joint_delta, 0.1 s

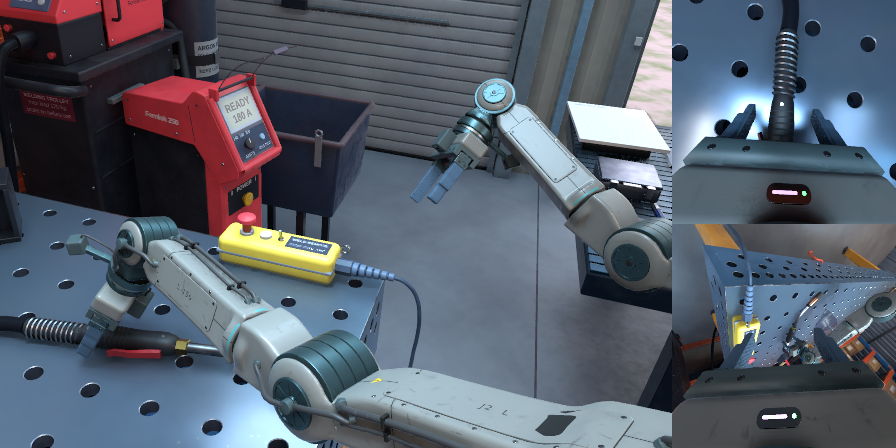R joints 67 -8 47 48 -110 -36, 761 8 200, -15 72 -68, -84 27 47, 85. L joints 65 19 28 -11 -71 -139, 835 569 31, 28 41 -87, 82 -57 -1, 80. Torso joints 707. Camera 42 602 682, 74 -43 -52, -47 -88 6

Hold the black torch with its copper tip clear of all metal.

R500500501500500500499 L522500439492542505500
